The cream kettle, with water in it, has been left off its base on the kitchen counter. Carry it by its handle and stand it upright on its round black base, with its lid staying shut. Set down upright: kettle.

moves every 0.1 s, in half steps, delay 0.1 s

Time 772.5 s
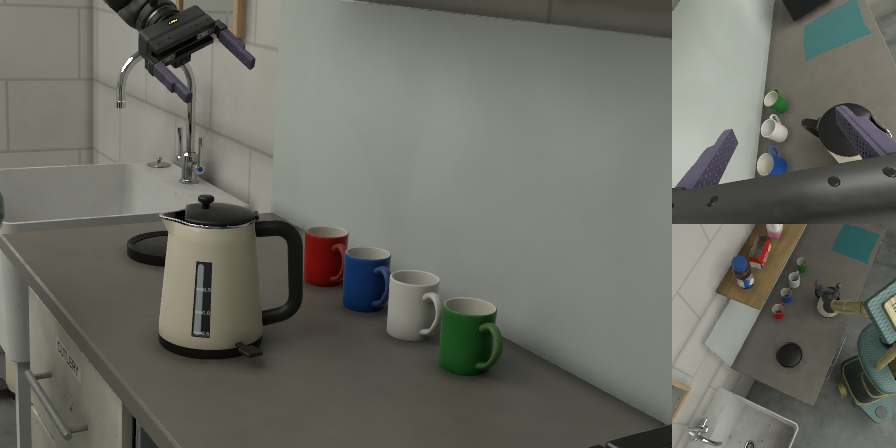C515 R460541610570552451430539441110e360467611

hold
R502502495503506503500
R508508488509514505500
R514512481516522508500
R516518476521528513500
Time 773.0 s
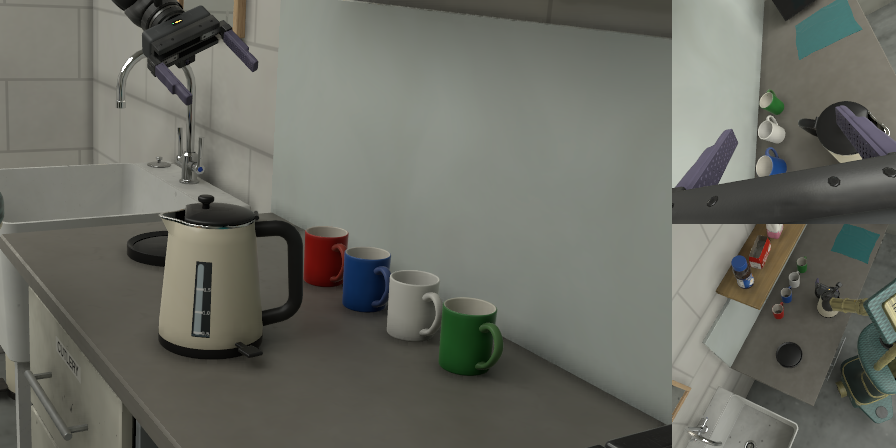C515 R461542608565556449425540448110e361468611

R518522471526536515500
R521524467529542518500
R524524468529542518500
R524524468529542518500
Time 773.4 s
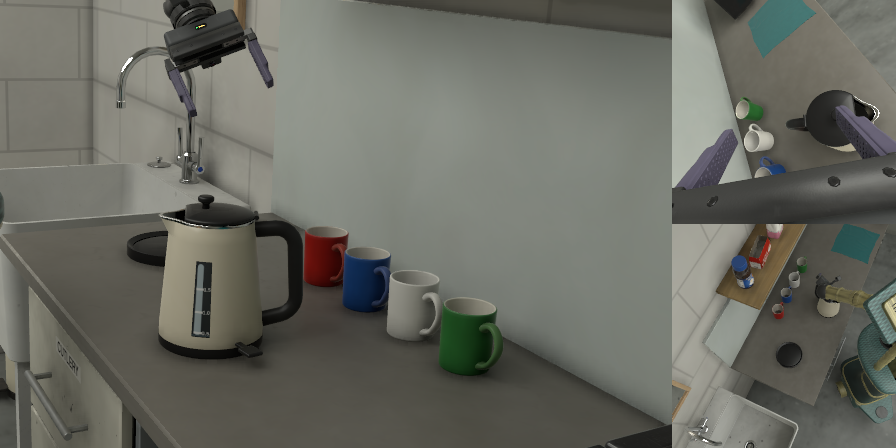C515 R465547602542573446409537480110e371471612

R522524469532544519500
R523526471532544519500
R523526471531542517500
R522524474531542517500
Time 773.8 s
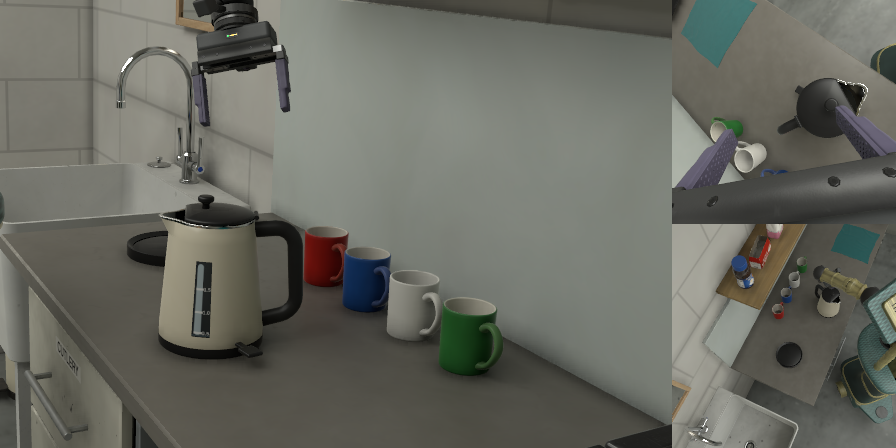C515 R471553595510590458405521523110e391478609

R522524476531544517500
R522524476529544518500
R523524477529542518500
R523524477531542517500
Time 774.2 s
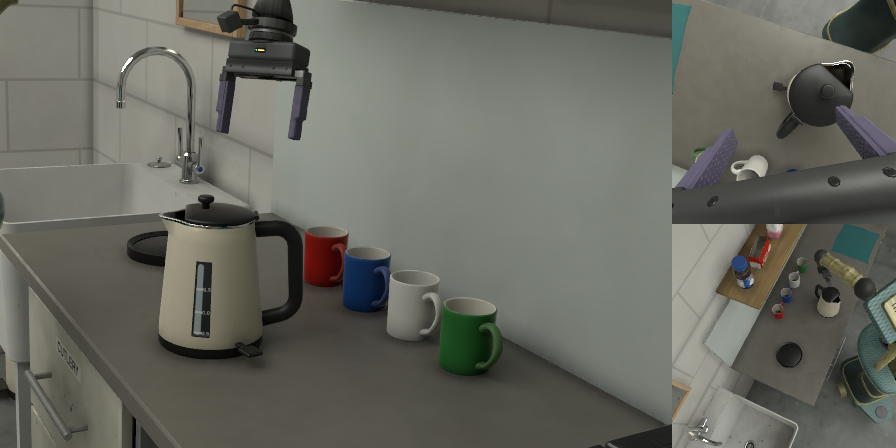C515 R476558590486597480417500555110e407486601

R524526479531544517500
R524526479531544517500
R525526483531542517500
R524528484529542518500
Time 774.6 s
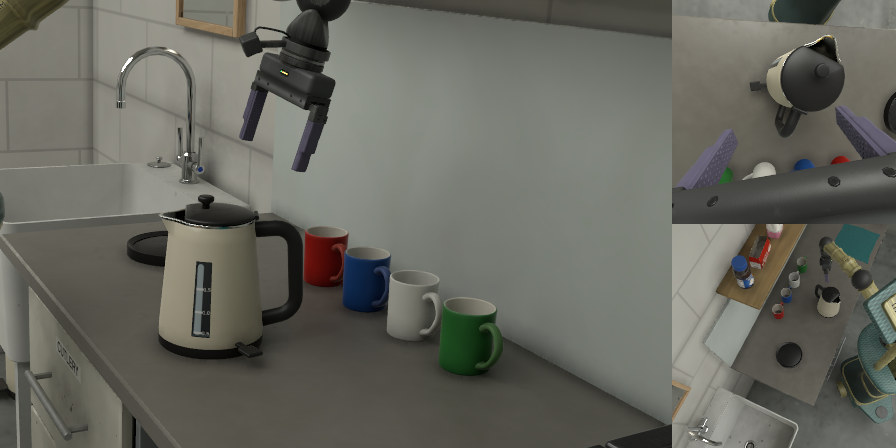C515 R481563586472596506437477575110e418494592

R522530486529544518500
R524532490531544517500
R518534497528540516500e530546453
R512534502526536515500e521536467
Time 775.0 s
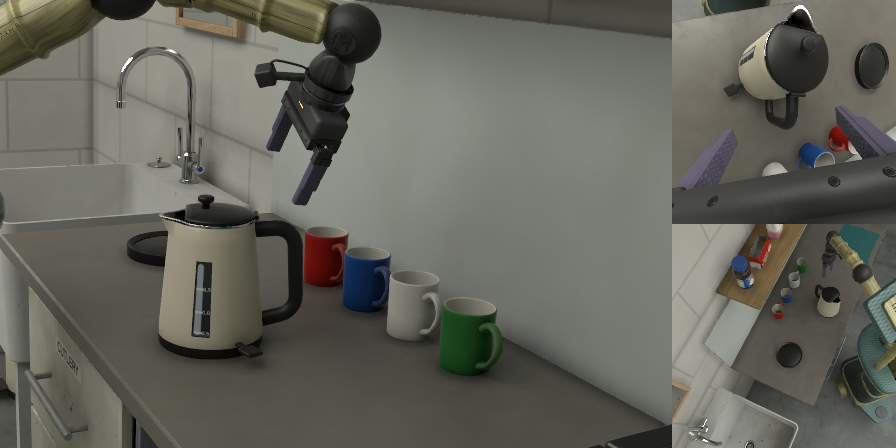C515 R487571584467585540472450582110e431509576

R505526511522530510500
R500520511516522508500
R497510508509514505500
R500504504503506503500
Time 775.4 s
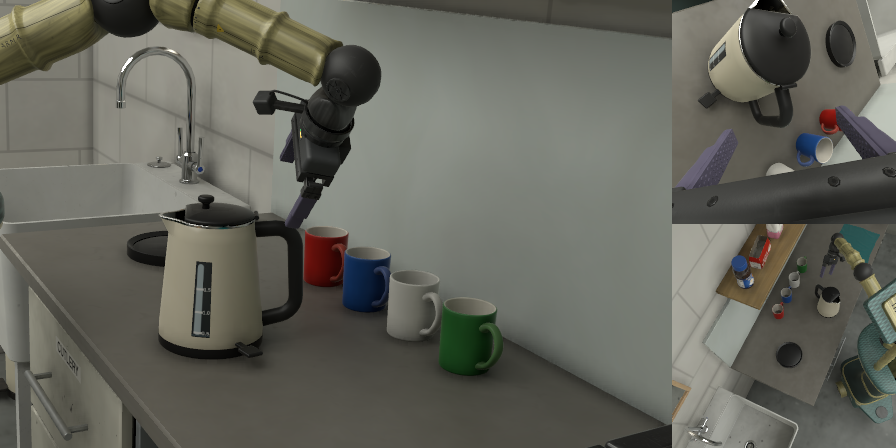C515 R487576586469577556491439579110e432511573

hold
hold
R498502501499500498494
R494514511
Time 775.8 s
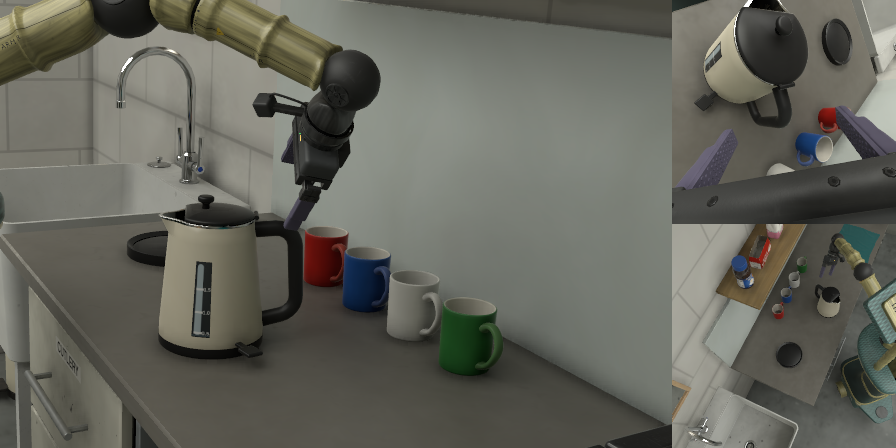C515 R487576586469577557491439579109e432512573

R490530524500500500490
R488546533
R485554541500500500478
R480558545
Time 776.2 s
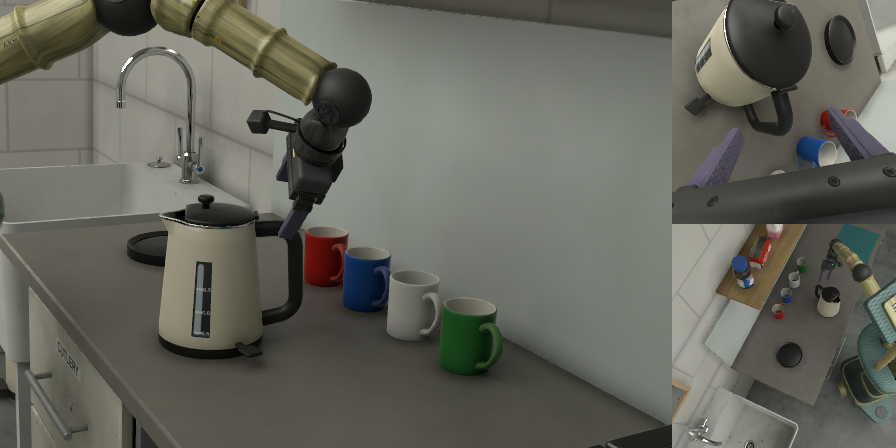C515 R485586593470577557491439578073e432511577

R477560544500500500477
R478556540
R478550535500500500481
R479538528
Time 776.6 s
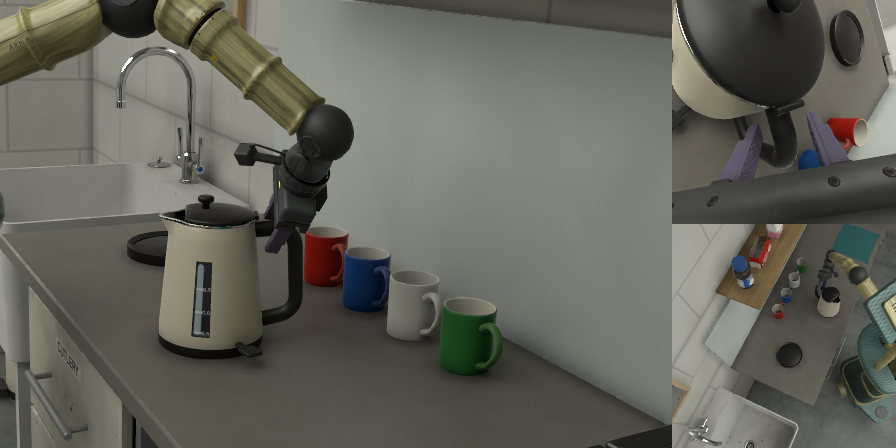C515 R480598602469577557491439578032e432512582

R481530523500500500496e498504522
R489520515
R493512509
hold
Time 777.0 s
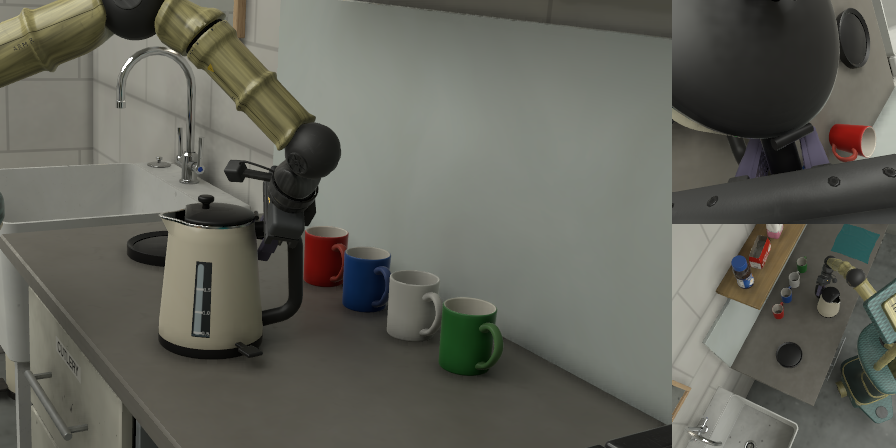C515 R477603605469577557491439578028e432513585

hold
R498500501500500500472
hold
R498500501
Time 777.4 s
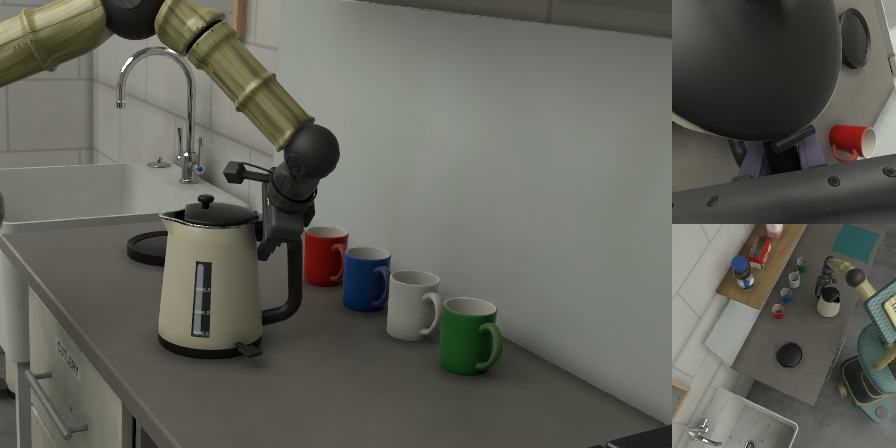C515 R477603605470577557491439578024e432513586

hold
hold
hold
R498488501
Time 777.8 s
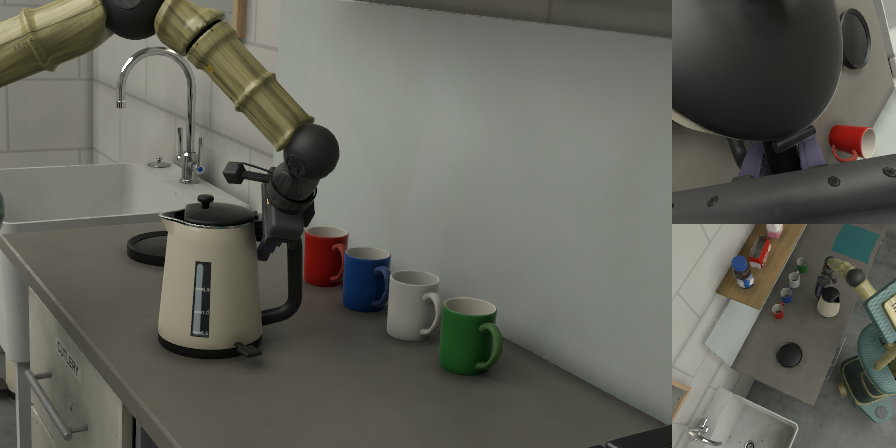C515 R477603605470577557490438578024e432513586

R499476503
R499458507
R493444509
R491444510497500508500
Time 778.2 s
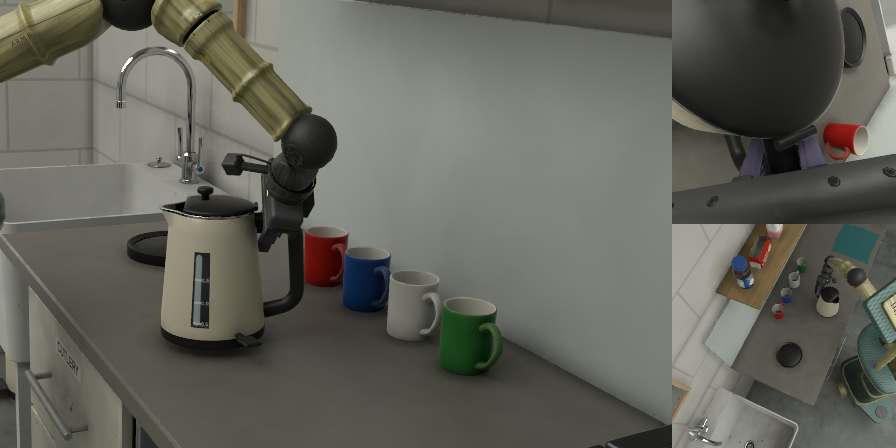C515 R476597607471577557490438578024e429508586

R496460510
R497478508
hold
hold
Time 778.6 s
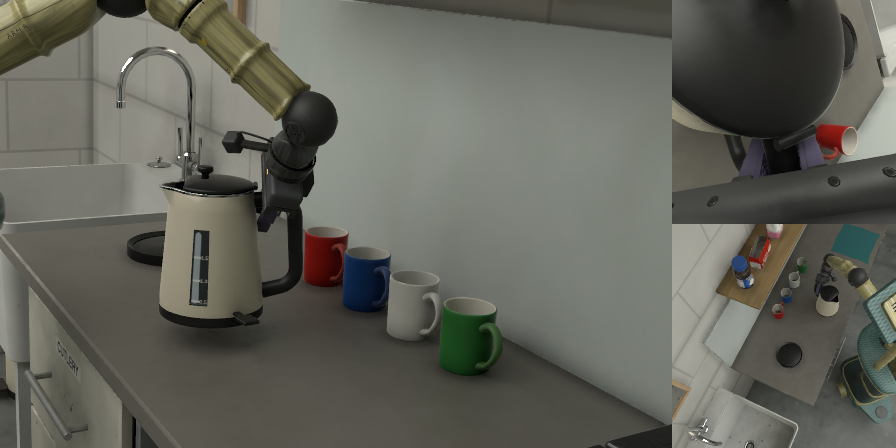C515 R476593609471577557491439578024e428506587

R497492497499498507500
hold
R497492497497500508500
hold
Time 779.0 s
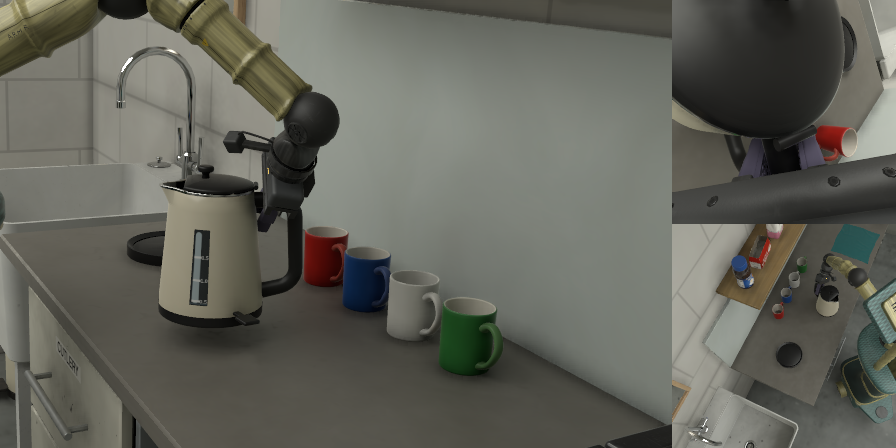C515 R476593609470577556491439578024e428506587

hold
hold
hold
R495490498
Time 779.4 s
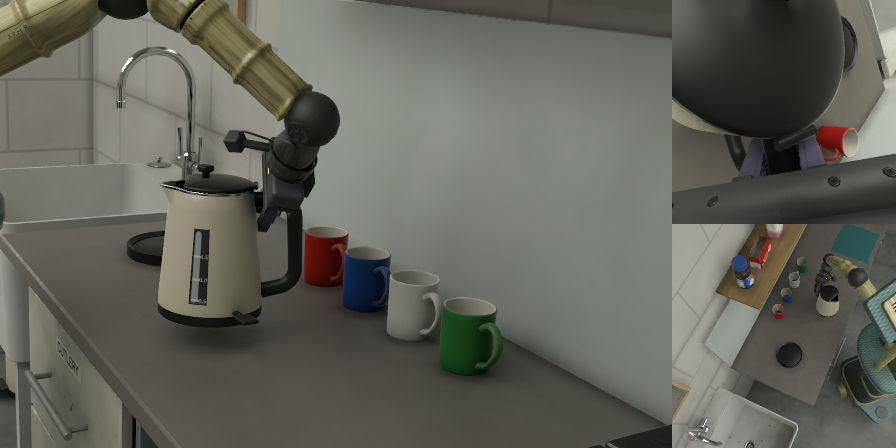C515 R476593609469577556491439579024e428506587

hold
R495490498
hold
hold
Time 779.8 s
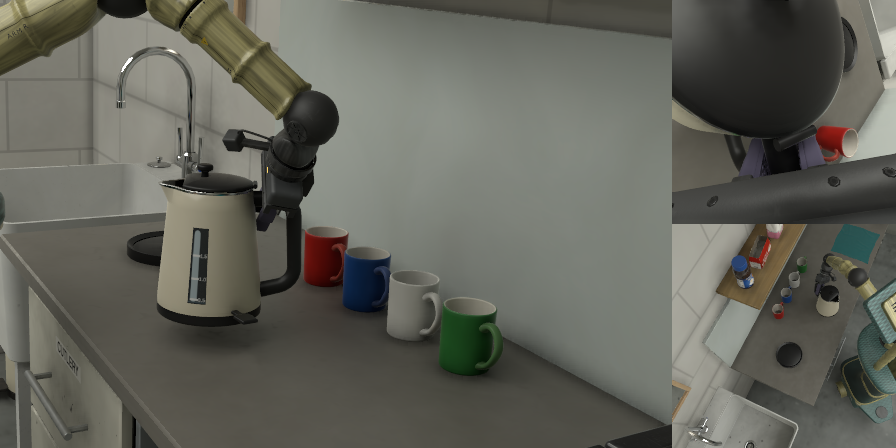C515 R476592609469577556491439579024e428506587

R494484507499504507500
R492476518498508505500
R488472538498512505500
R484476550498518505500
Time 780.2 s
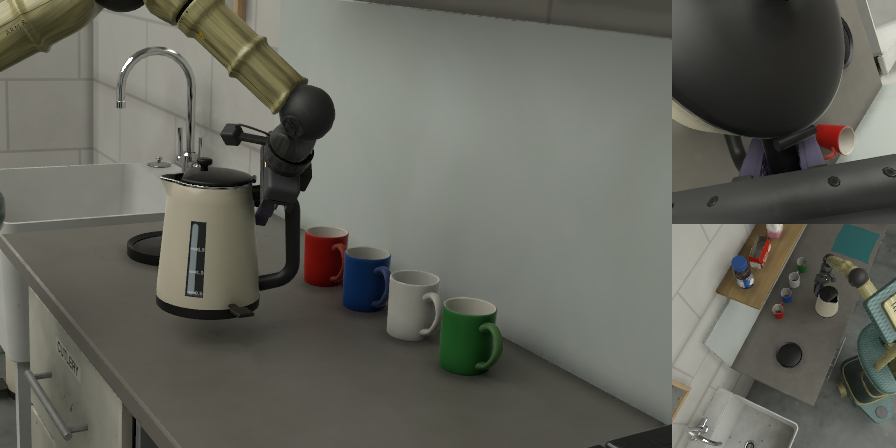C515 R475590613473577558495439579024e425502589

R482482566499524507500e470470536
R480488576498526505500e466468542
R474490584498528505500e460468545
R472490588499532507500e458470544
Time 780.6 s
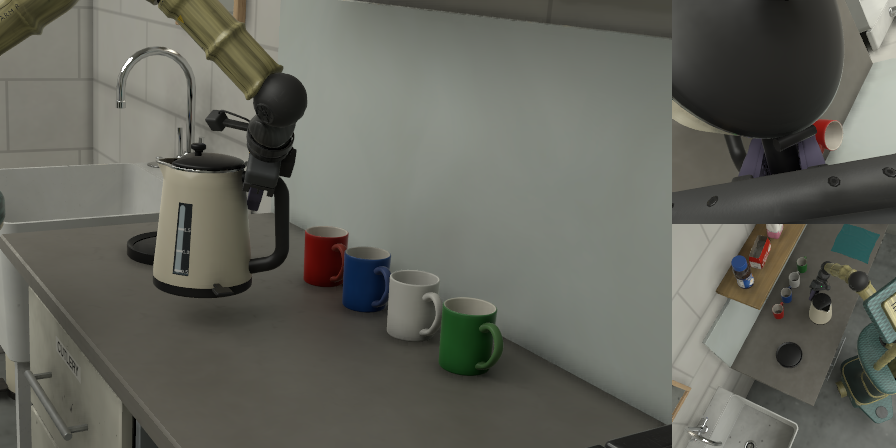C515 R471589628485577562509439579024e420497595

R470490590499532509500e458472544
R470490588499532507500e457472542
R467490587499530507500e454476541
R465490588500530506500e454480541
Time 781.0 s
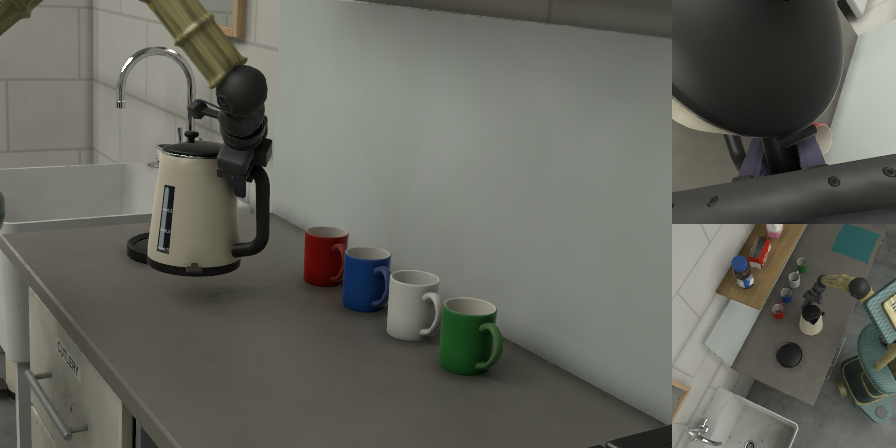C515 R466589648501577563529439574024e410490605

R463490589500530506500e454482541
R463490587500530506500e456486540
R462490585500530506500e458490539
R463490587500530506500e459494541
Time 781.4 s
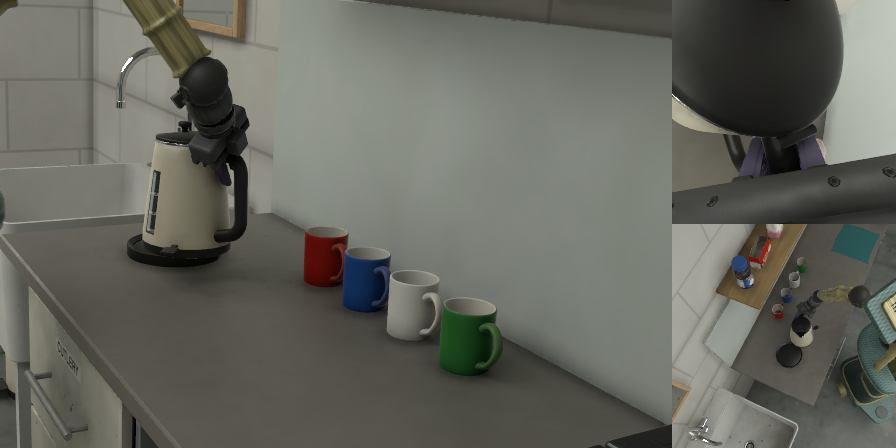C515 R457589670519578560548439563024e397485616

R462490585503528507500e463500541
R460492582505526507500
R464494569502522506500
R470496558502518506500
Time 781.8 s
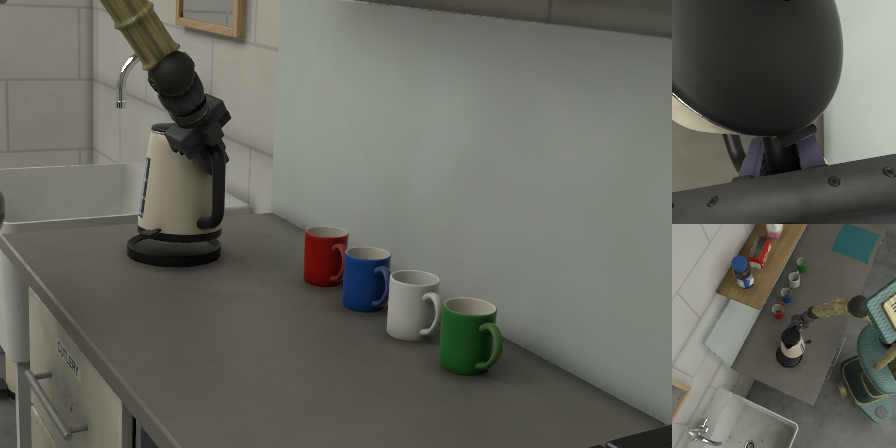C515 R450589687531578554560440552024e388486626

R477496544504514505500
R482496529504510505500e483508522
R489494511e492506512
R494492500e504500498
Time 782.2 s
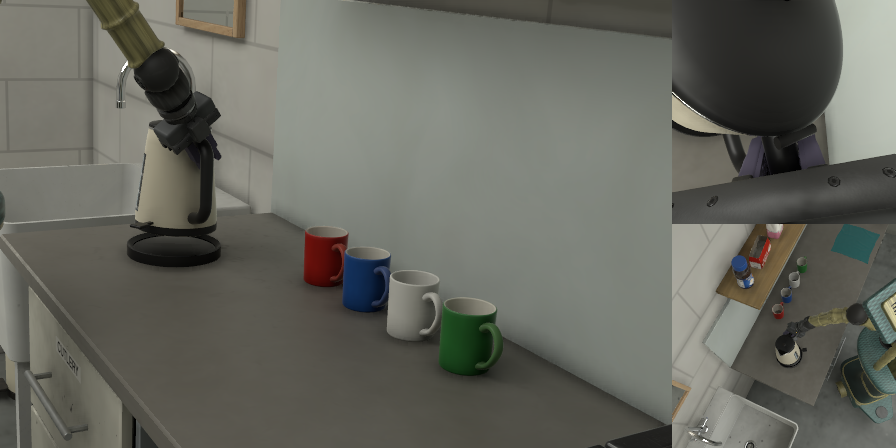C515 R447590695535578551565440547024e384487631

R498490494506500504500e508498492
R498492496508500503500e506498493
R495492498e506500493
Re508498492
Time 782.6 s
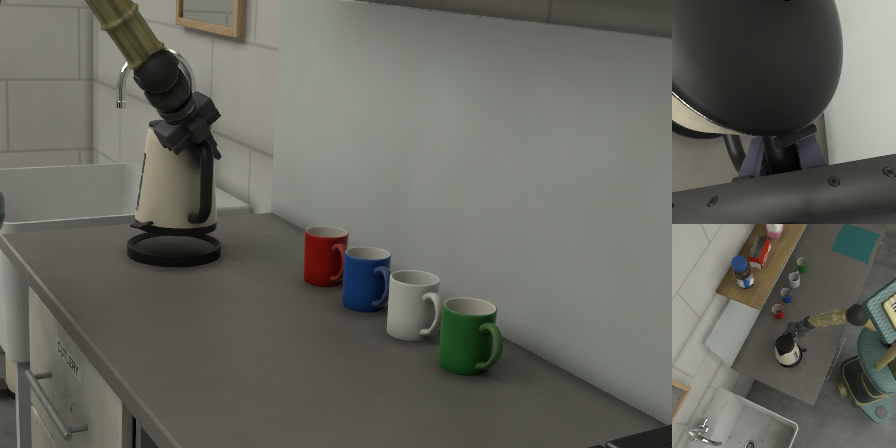C515 R447590695536577553564439546024e383488632

R494492496506500504500e508498492
R497490497e508498492
Re508498492
R495492498e508498492
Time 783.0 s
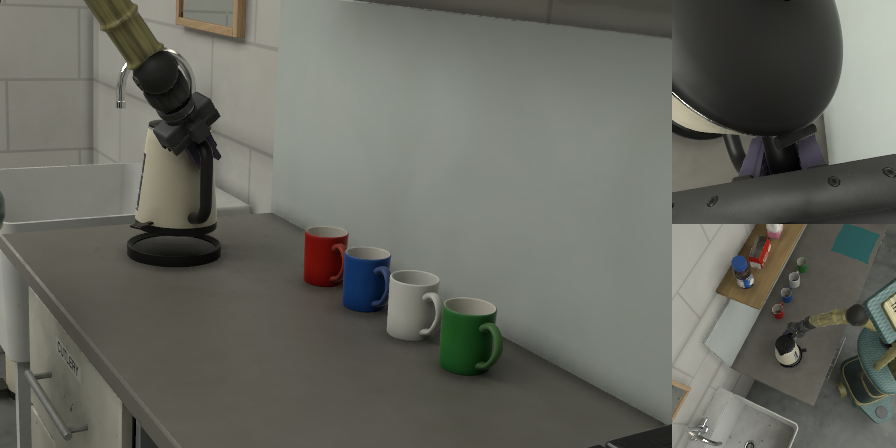C515 R447590695535577553564439546024e383487631

Re508498492
R496494495e506498493
R491500489506500504500e498500501
R487508479e492504508
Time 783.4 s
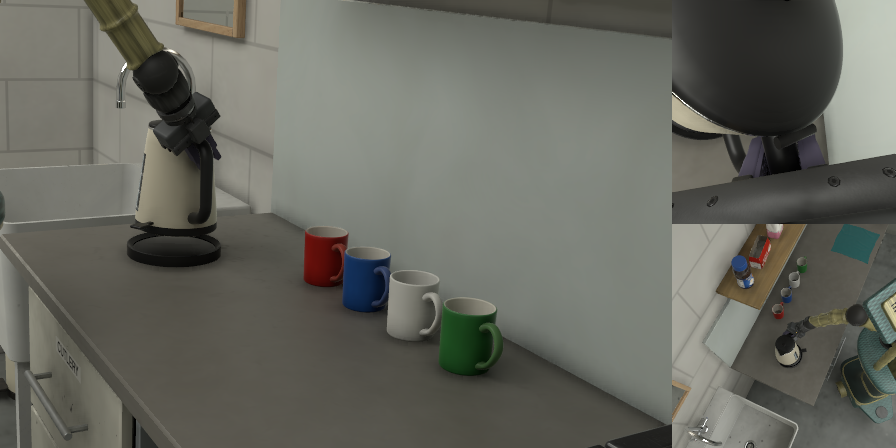C515 R447590695536577554564438545024e383488632

R490516480505500502500e493508514
R493520488e500514515
R496518495e505514511
R492512497e510508502
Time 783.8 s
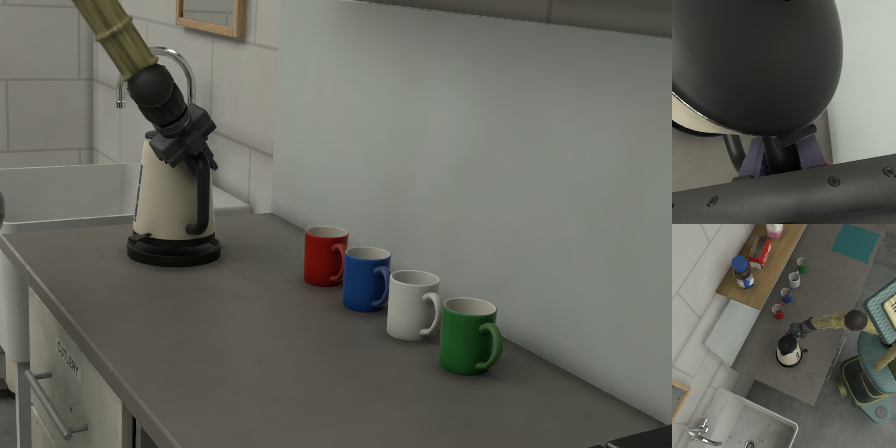C515 R446596692536576554564437545024e380491637

R496506495e509506501
R496504495e509504501
R495502498e510504498
R495500498e509502496
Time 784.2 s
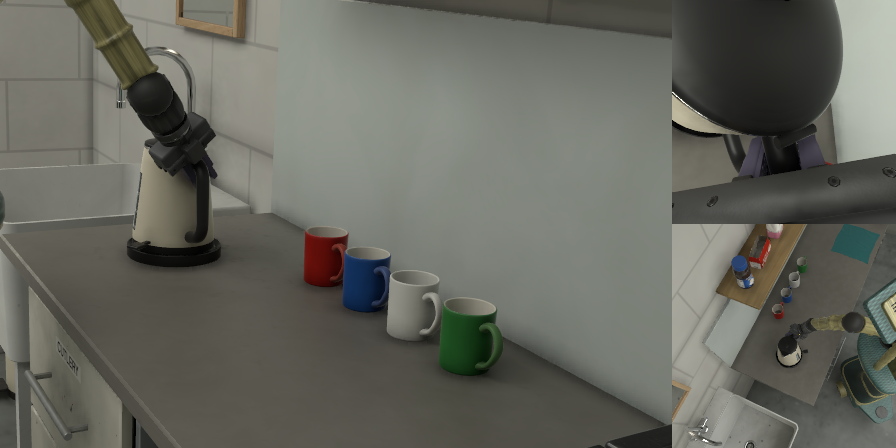C515 R446599692536576554564437545024e380493639

Re510500494
Re510496492
Re510496492
Re510498492
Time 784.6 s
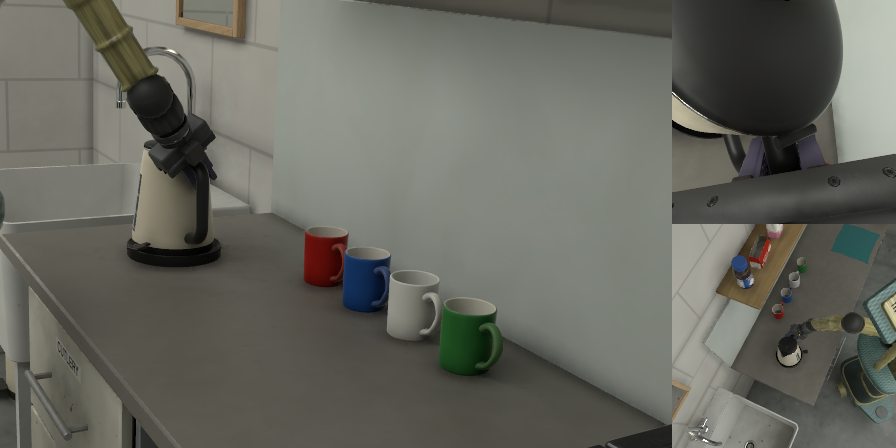C515 R446599692536575555564437545024e380493640

Re509496490
Re511496489
Re511496491
Re510496492
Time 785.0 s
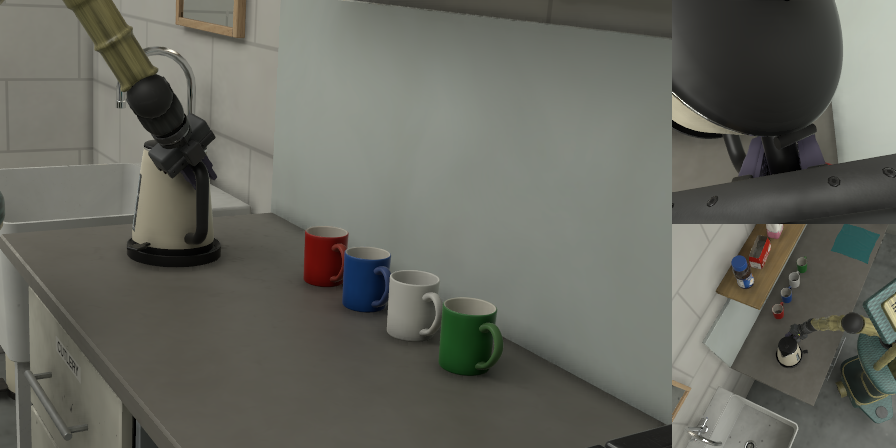C515 R446599692536575555564437545024e380493640

R495498498e508500494
R495504498e510504498
R497508497e511506500
R497492499
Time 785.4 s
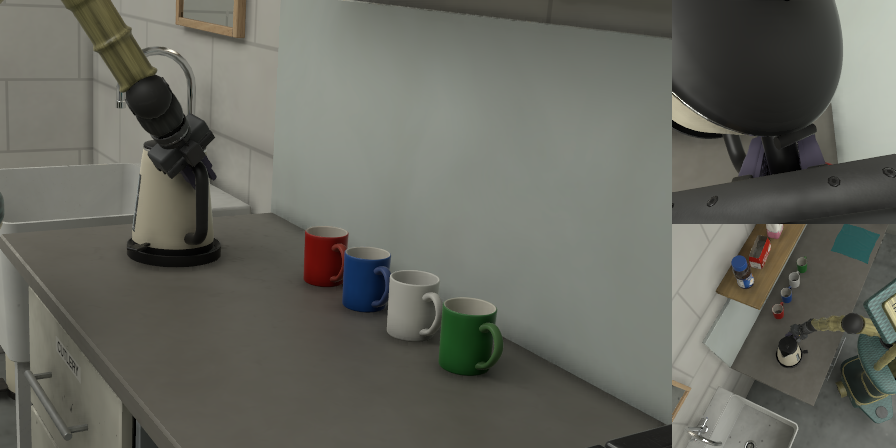C515 R446599692537575555563437544024e380494640

hold
hold
hold
hold
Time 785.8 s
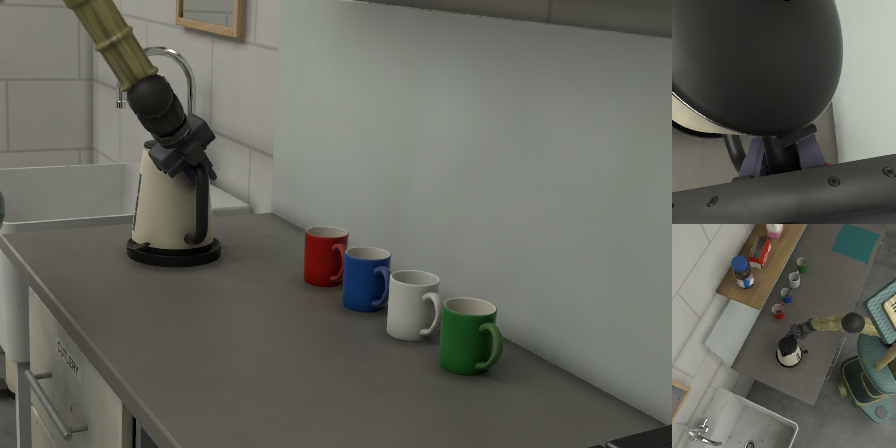C515 R446599692536576555564437545024e380493640

hold
R497494497
R497502499500500500510
R499502498500500500506
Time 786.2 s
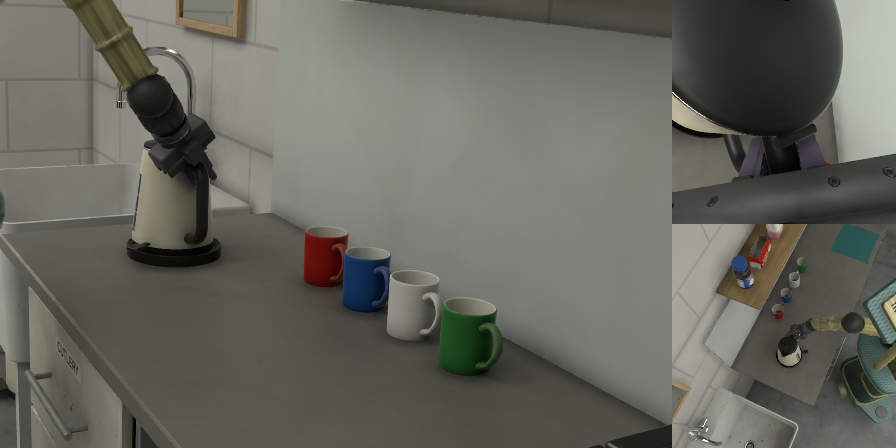C515 R446599692537575554563437545032e379494640

hold
R500504494
R501502493500500500512
R498496494500500500500
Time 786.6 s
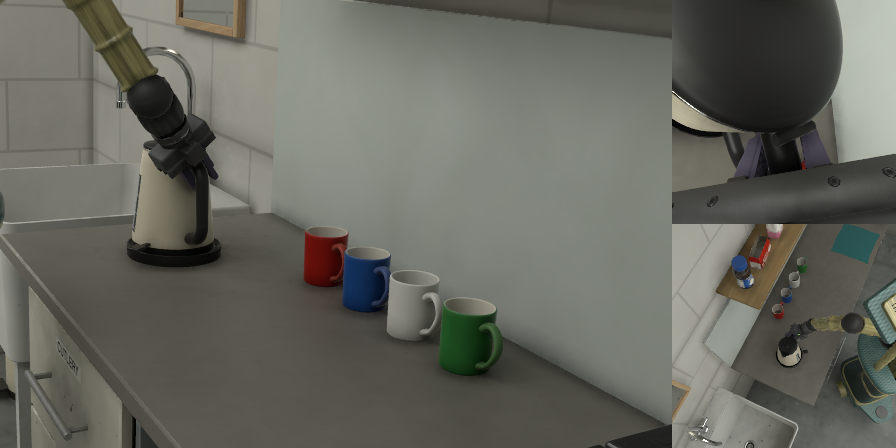C515 R446599691537575554563437545041e380494640

R492492492500500500531
R491480484
R486468478500500500540
R479456470500500500538
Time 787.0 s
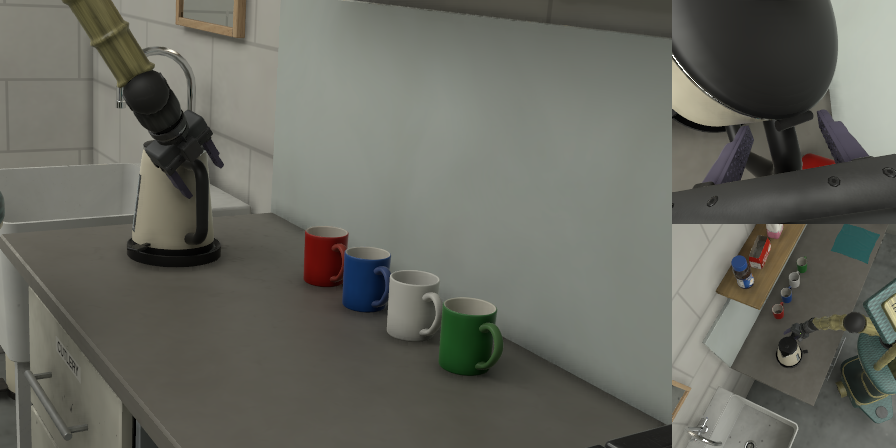C515 R444595688537575555564437544093e378489637

R472446464
R470434458
R470428458
R473438466
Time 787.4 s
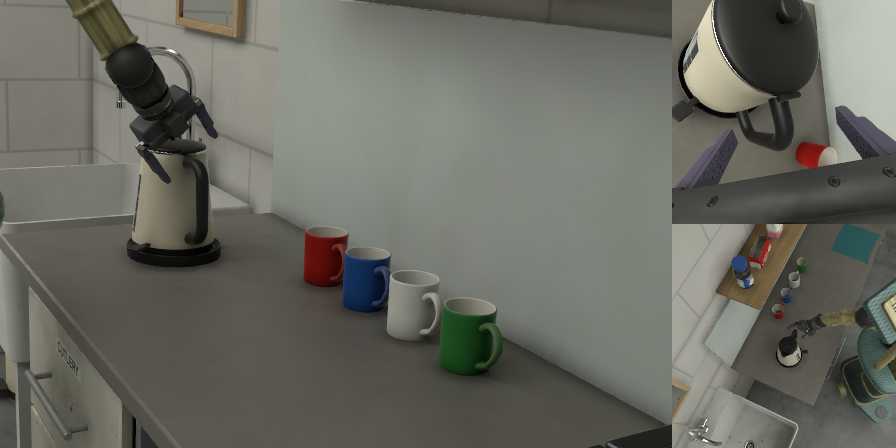C515 R439583681537575555563437544110e373480628

R479454476
R491474489
R497492497
hold
